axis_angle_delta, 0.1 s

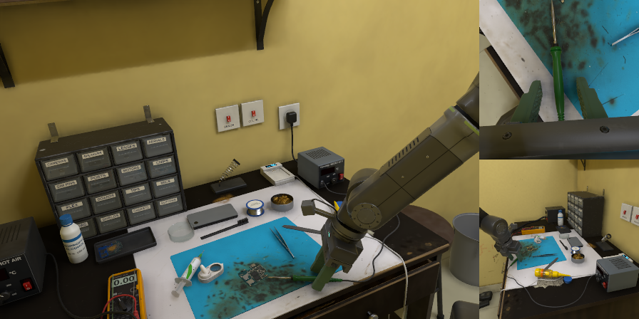R 56 404 18, -11 40 -91, 97 26 0, 42. Camera -535 292 569, 83 38 -41, 37 -92 -9

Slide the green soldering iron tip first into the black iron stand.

position: 0.0 0.0 0.0; rotation: -0.51 0.86 0.00 0.5; gripper: 0.2
